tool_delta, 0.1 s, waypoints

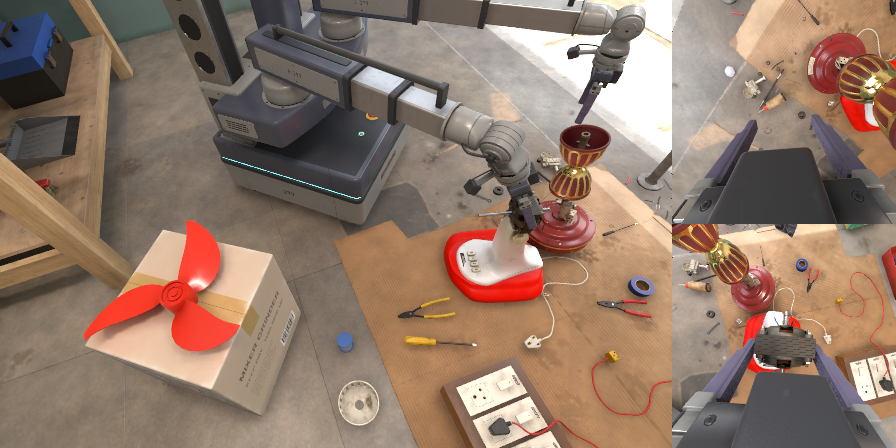R 360 695 508, 45 89 2, 3 1 -100, 80. L 624 721 858, 0 100 0, -44 0 -90, 80. Camera 1060, -8 81 58, 99 10 0

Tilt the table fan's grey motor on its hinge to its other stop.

R506500504500500500500 L500500499
